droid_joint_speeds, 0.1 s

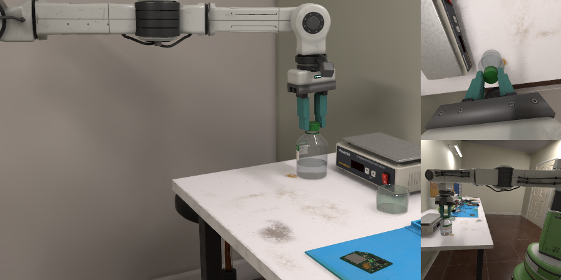R joints 59 87 87 12 -86 -86 -113, 567 -664 127, 1 -3 -100, -66 75 -3, 31. Torso joints 342. Camera -704 -852 441, 91 31 -26, 31 -95 -4

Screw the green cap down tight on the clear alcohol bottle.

[-0.07, -0.02, -0.14, 0.11, 0.13, 0.00, 1.93, 0.77, -0.001]
